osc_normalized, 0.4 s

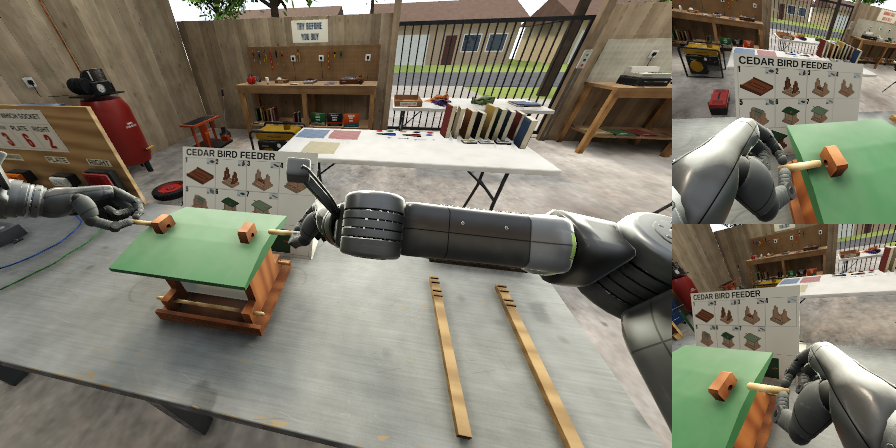R 457 161 206, 4 71 -70, 100 -4 2, 0, tips 18 35 106, 19 55 108, 6 44 65, -10 42 59, -21 41 53. L 454 518 198, 5 -70 -72, -100 -7 0, 0, tips 17 -35 107, 19 -55 109, 6 -45 62, -10 -43 56, -22 -42 51. Base. Head 10 31. Camera 131 19 493, 78 15 -60, 17 -98 -1

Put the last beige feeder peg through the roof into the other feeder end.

[-0.025, 0.133, -0.050, 0.024, 0.025, -0.001, 1.00, 0.000, -0.006, 0.001, -0.004, 0.006, 0.002, 0.000, 0.000, 0.000, 0.001, -0.001, 0.007, 0.000, 0.000, 0.000, 0.001, 0.002, -0.001, 0.000, 0.000, 0.000, 1.00, 0.006, 0.003, -0.002, -0.001, 0.004, -0.008, 0.000, 0.000, 0.000, 0.000, 0.000, 0.000, 0.000, 0.000, 0.000, 0.000, 0.000, 0.000, 0.000, 0.000]
